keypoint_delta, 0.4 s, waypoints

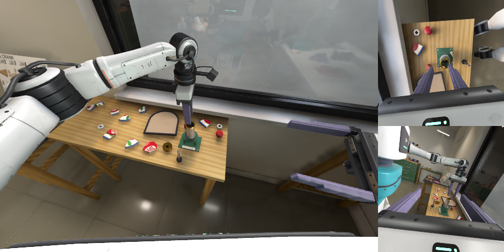R 258 262 158, -94 7 32, 30 -19 93, 128. L -1 374 380, 6 100 4, -14 4 -99, 48. Base. Camera 1327, 0 75 66, 100 0 0

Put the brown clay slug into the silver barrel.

R500500500 L459543533579492536519486531 B500500500
